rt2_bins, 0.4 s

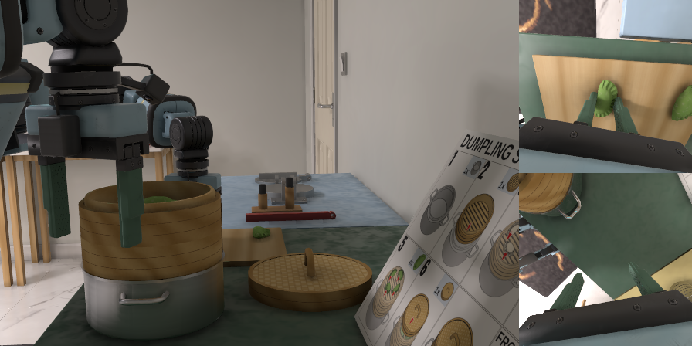R 497 -251 197, 0 1 -100, 96 -29 0, 81. L 400 386 26, 0 0 -100, 100 4 0, 30. Base. Camera 760 -767 335, -18 97 -15, 98 18 -2

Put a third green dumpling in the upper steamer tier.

0 128 128 128 128 128 128 67 128 127 142 128 128 127 185 128 128 128
